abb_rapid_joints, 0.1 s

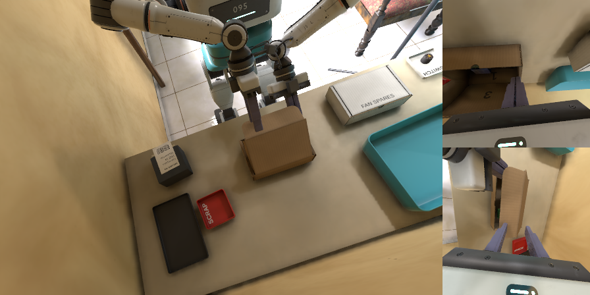R joints 138 21 -120 108 -81 63 -10, 512 -69 209, 51 1 -86, 86 1 51, 50. L joints 120 16 -127 124 47 -73 129, 521 81 100, 78 4 -62, -10 99 -6, 2. Torso joints 294. Base. Camera 827 -153 846, -39 -6 -92, 26 95 -17
T_ROB_R: MoveAbsJ [137.6,20.9,-119.5,107.5,-80.8,62.8,-10.2], vmax, fine, tool0;
T_ROB_R: g_MoveTo 49.8;
T_ROB_L: MoveAbsJ [119.9,16.3,-126.6,124.3,47.5,-73.0,128.9], vmax, fine, tool0;
T_ROB_L: g_MoveTo 1.8;
Set_torso [293.6];
Set_base [0.0,0.0,0.0];

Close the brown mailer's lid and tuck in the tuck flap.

T_ROB_R: MoveAbsJ [136.7,19.6,-119.5,107.7,-81.9,62.0,-9.3], vmax, fine, tool0;
T_ROB_L: MoveAbsJ [120.2,16.4,-126.6,125.2,47.4,-73.3,128.8], vmax, fine, tool0;
T_ROB_L: g_MoveTo 12.8;
